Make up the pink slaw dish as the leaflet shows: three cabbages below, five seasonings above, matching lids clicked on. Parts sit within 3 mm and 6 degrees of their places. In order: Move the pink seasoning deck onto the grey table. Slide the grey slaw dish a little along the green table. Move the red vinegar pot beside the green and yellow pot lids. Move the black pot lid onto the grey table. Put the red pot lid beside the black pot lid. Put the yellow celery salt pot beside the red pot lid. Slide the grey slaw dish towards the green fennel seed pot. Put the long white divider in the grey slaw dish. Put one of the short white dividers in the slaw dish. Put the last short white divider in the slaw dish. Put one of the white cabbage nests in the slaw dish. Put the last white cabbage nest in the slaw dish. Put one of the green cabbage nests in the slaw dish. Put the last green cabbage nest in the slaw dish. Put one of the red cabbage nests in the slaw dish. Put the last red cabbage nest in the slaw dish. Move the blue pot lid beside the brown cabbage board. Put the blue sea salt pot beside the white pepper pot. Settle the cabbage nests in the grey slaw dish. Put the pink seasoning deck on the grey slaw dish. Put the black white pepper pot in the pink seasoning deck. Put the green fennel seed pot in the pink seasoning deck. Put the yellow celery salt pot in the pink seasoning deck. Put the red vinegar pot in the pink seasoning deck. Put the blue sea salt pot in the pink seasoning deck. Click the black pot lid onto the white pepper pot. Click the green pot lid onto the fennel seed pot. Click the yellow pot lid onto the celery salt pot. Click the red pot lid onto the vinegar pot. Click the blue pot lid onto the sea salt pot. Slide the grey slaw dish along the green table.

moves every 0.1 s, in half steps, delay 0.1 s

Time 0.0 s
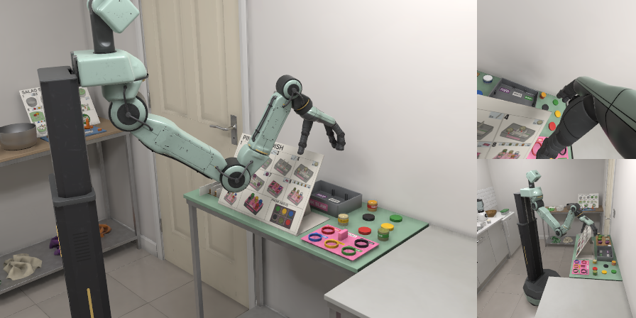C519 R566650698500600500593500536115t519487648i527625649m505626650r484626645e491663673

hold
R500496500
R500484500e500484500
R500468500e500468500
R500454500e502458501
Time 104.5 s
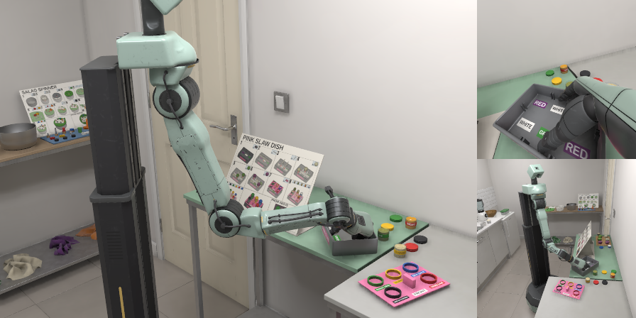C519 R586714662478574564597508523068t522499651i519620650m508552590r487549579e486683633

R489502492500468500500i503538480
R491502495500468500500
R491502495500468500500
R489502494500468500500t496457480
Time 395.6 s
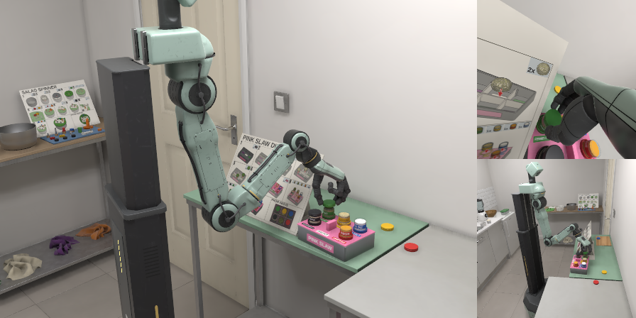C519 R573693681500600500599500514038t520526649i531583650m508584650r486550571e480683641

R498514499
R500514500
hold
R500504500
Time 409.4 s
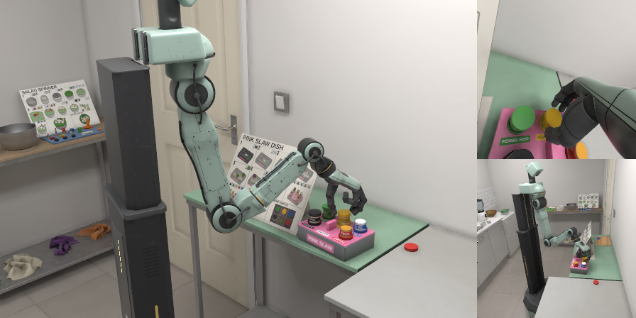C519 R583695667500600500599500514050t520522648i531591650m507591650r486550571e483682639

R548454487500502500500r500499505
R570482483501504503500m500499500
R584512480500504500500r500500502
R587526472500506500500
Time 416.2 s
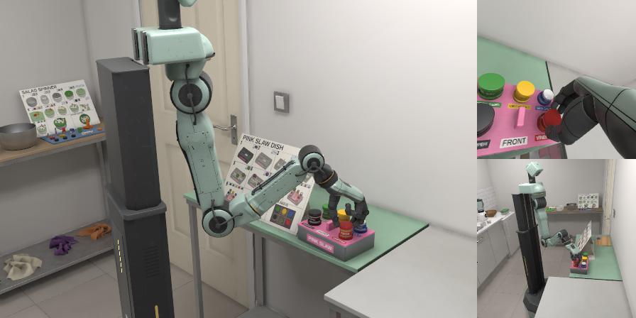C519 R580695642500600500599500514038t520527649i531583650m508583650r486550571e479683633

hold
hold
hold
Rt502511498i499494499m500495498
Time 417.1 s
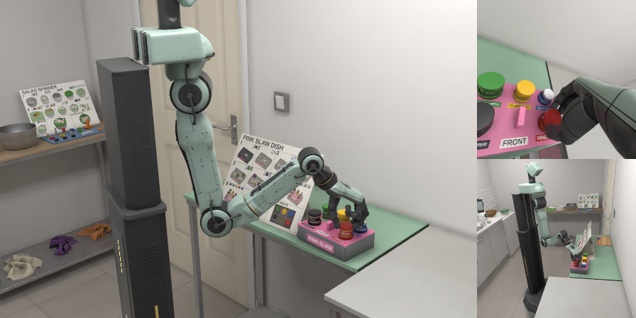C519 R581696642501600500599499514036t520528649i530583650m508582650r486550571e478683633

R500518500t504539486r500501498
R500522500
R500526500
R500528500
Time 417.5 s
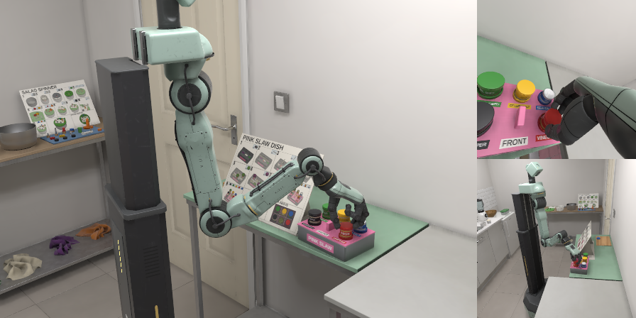C519 R581696642501600500599499514036t521528649i530583650m508582649r486552568e477683633

R500526500
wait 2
R499520502
R499514502
R500508500
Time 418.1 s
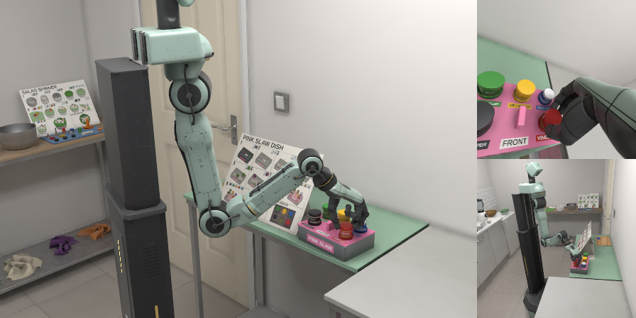C519 R581697642502600500599498514036t521528648i530582650m507582649r486552568e477684633

R500504500
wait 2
R498504499t502530491i499485496m500487495
Rt500510498i500495499m500495499
R499504502t500499500i499500500m499500500
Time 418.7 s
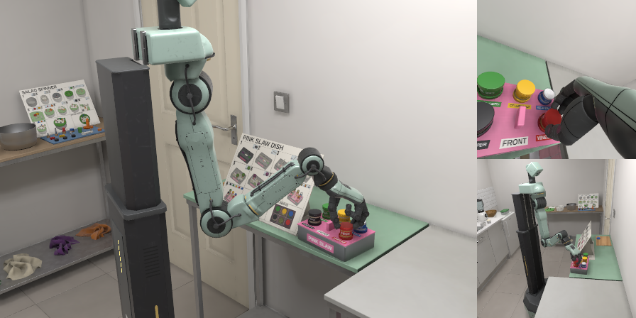C519 R581696642501600500599499514036t521528649i531582650m507582649r486552568e477684633

Ri499501500m500501500
hold
Rt501500500i500501500m500501500
R500502500t500498500i500503500m500503500
R500498500t500494500i500507500m500507500r500499503
R499476502t499494500i500507500m501508500r500499506
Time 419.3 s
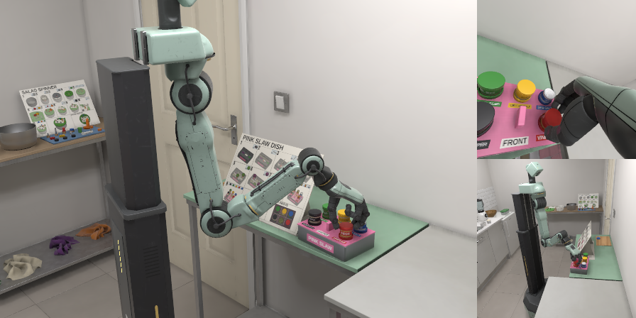C519 R581697642500600500599500514043t521524649i530586650m507586649r486552568e477684633

R498450506t499497500i500503500m501504500r500499506
R495428525499500497500t499501500r500499506
R488414545499500494500r500498505
R485416565498502492500r500498505
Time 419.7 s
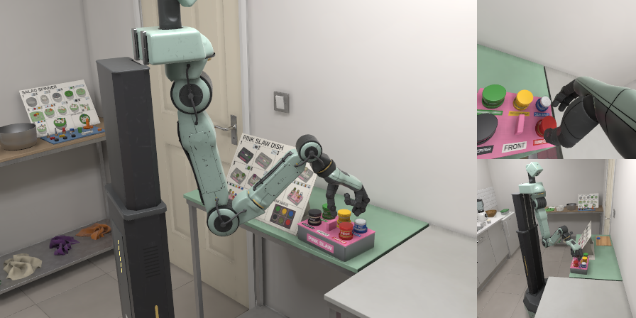C519 R580684646502600500599498513052t520521649i530591650m508591649r486550575e482683634

R483426578500504490500
R483432585499504487500
R486436587499504487500
R485440589499506487500
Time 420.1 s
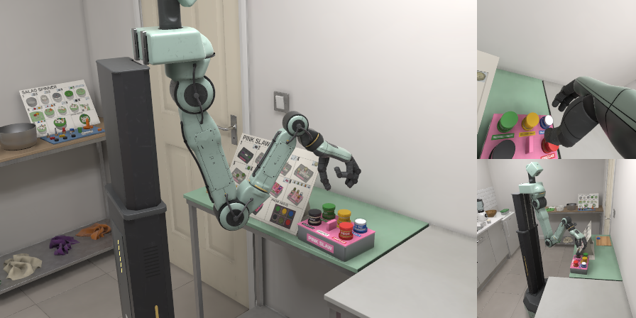C519 R577667664512599498599488510051t519521649i530591650m508591649r486548579e489681640

R482442590497504486500
R478442592499502484500
R472442590501500484500
R469446588500496486500
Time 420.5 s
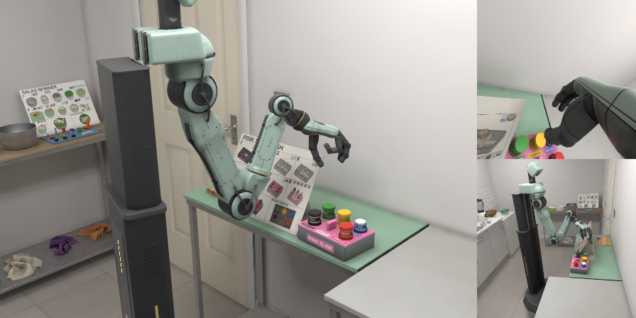C519 R573654684523597496597477508051t519521649i530591650m508591649r486548579e493678652

R465450587502494487500
R462458591502492489500
R462468595503492492500
R464482599502492497500
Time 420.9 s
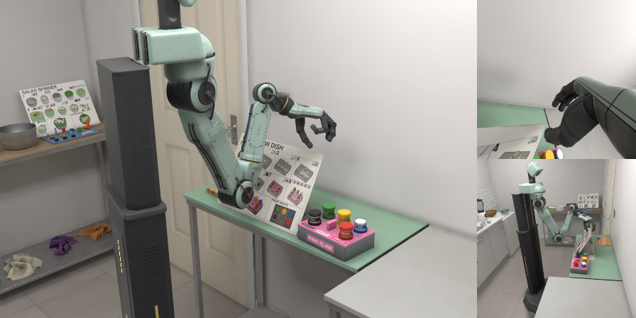C519 R565643704533594498594467511051t519521649i530591650m508591649r486548579e493675665

R465496600502494501500
R467506601502496504500
R467514601503496507500
R464522599502496508500
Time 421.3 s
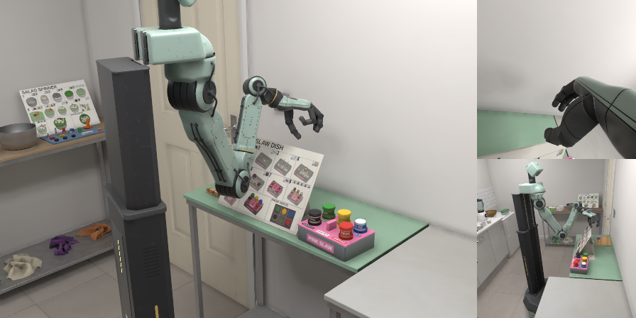C519 R558643727532595500594468514051t519521649i530591650m508591649r486548579e490671677

R462528595502498508500
R459536591502500508500
R456542589499502509500
R453544587498504511500
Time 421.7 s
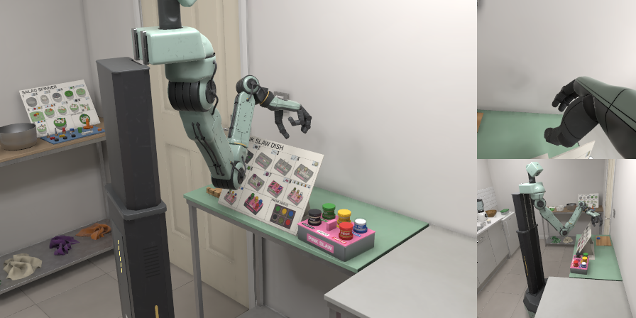C519 R549650749526597500596474515051t519521649i530591650m508591649r486548579e486667686

R451548583498506511500
R449550581499506509500
R450550580499506509500
R450552580498508511500
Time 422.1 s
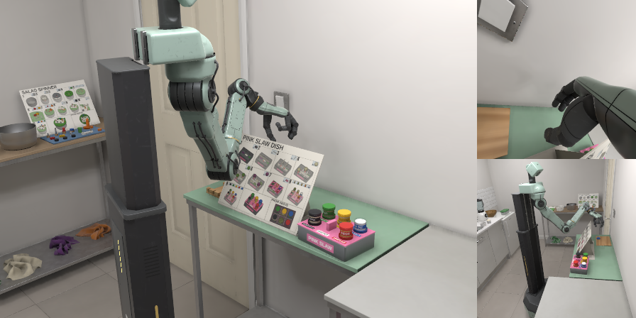C519 R538661767519598496598481510051t519521649i530591650m508591649r486548579e481662694

R450552580499508512500
R452556577500508510500
R452562574500506510500
R451568564502504511500
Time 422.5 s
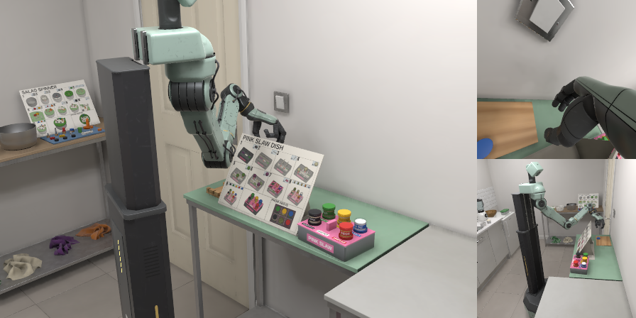C519 R526674785511599493599489504051t519521649i530591650m508591649r486548579e477655704

R451574554504500512500
R450582538507494512500
R453584523510490510500
R464570510510490507500
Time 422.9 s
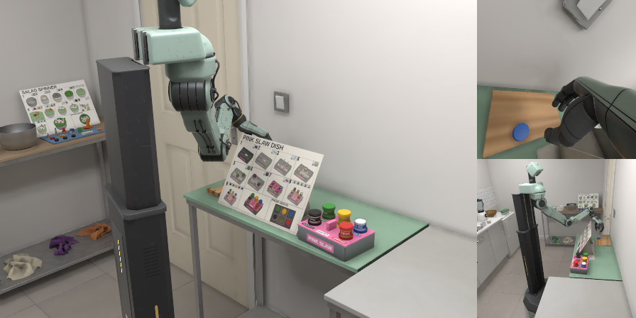C519 R515691796503600495600497505051t519521649i530591650m508591649r486548579e473650709

R477546501508492506500
R488526499
hold
hold
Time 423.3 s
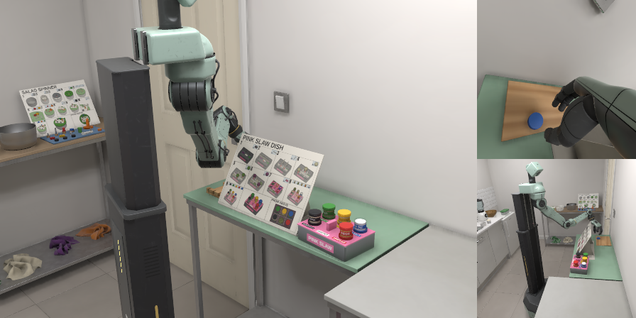C519 R510700797500600500600500509051t519521649i530591650m508591649r486548579e471654705

hold
hold
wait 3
R500514507
R501530513
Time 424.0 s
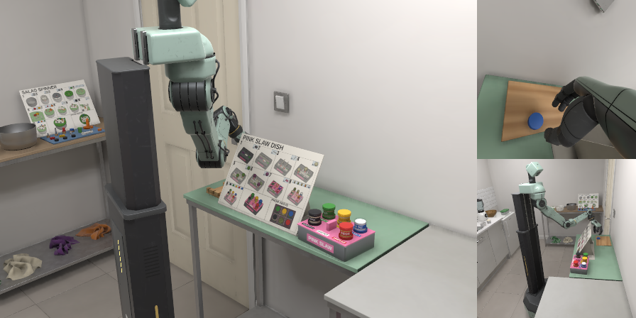C519 R510700797500600500600500510051t519521649i530591650m508591649r486548579e472655705

R502542518
R503550521502498501500
R501548516
R502540508
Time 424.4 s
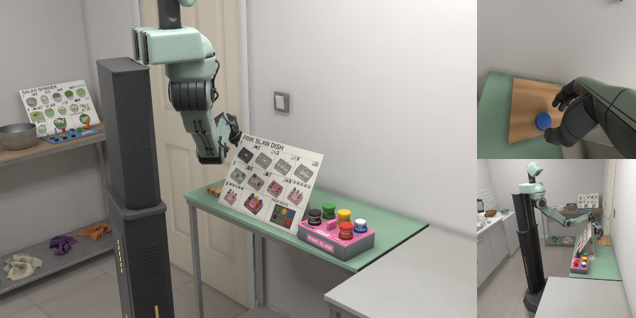C519 R510709801500600500599500510051t519521649i530591650m508591649r486548579e472652708

R501532503
R500526500
R500516500500500500500
hold
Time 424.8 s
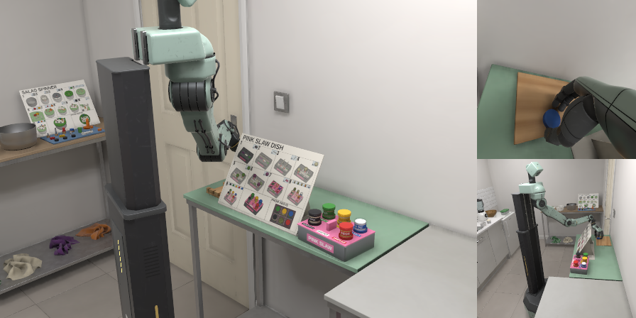C519 R511717802500600500599500510051t519521649i530591650m508591649r486548579e472650709

hold
Ri501500500
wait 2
R499502497
hold
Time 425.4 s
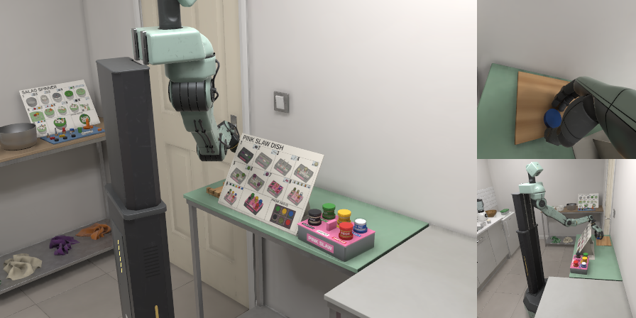C519 R511717802500600500599500510051t519521649i531591650m508591649r486548579e472650710

hold
R500502500
hold
Rt500504500i500496500m500497500
Rt500505500i500495500m500494500
Rm500491500
Rt500505500i499495500m500496500
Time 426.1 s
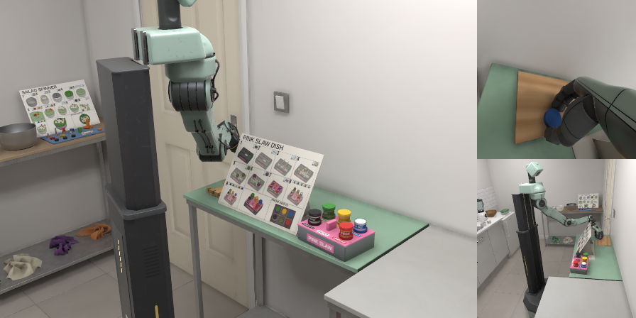C519 R511717802500600500599500510046t520523649i531588650m508588649r486548579e472650709

Rt500505500i500495500m500496500
Rt500501500i500499500m500499500
Rt500504499i500499500m500498500r500500499
Rt500505498m500498499r500500496
R503490499t500507499i499498499m500496499
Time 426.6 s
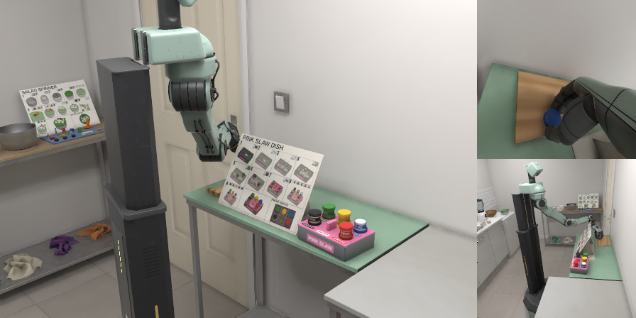C519 R511717802500600500599500510040t520525649i531584650m508583650r486548579e472650709

R503466499500502500500r500500496
R511434498500506500500i500497499r500500497
R521410495498510499500
R532402485498512499500r500501498
